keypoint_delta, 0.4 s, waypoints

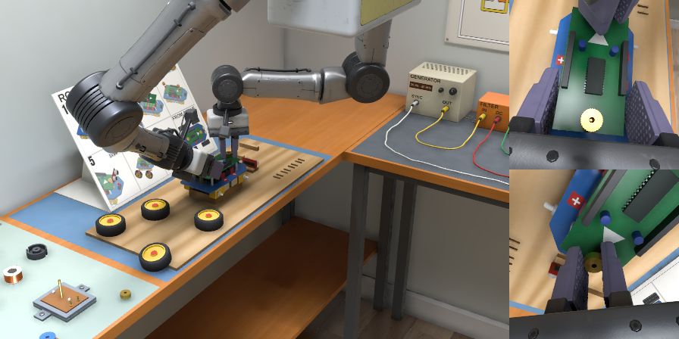R -69 725 1578, 0 100 1, -99 0 -16, 16. L -121 731 1503, 47 58 67, 82 0 -57, 63. Base. Camera 1672, 0 44 90, 100 1 0

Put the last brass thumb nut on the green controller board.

R500500500512500502488500498 L500500500488500508513500491 B500500500
